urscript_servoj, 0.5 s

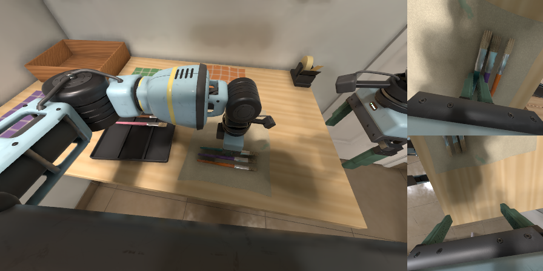R joints 126 65 -80 123 100 -101 -26, 420 -299 143, 0 0 -100, 100 -9 0, 110. L joints 115 5 -91 94 84 -88 -7, 445 -56 15, -1 -1 -100, -100 9 1, 11. Torso joints 339. Base. Head 5 55. Camera 208 6 428, 57 5 -82, 9 -100 0
servoj([2.2037, 1.1418, -1.3945, 2.1550, 1.7385, -1.7579, -0.4500]) # right
rq_move(0) # right
servoj([2.0156, 0.0933, -1.5906, 1.6322, 1.4699, -1.5337, -0.1218]) # left
rq_move(230) # left
set_torso([0.339])
set_base([0.000, 0.000, 0.0000])
set_head([0.0873, 0.9605])

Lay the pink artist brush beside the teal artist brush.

servoj([2.0171, 0.0932, -1.5924, 1.6324, 1.4717, -1.5405, -0.1213]) # left
rq_move(195) # left
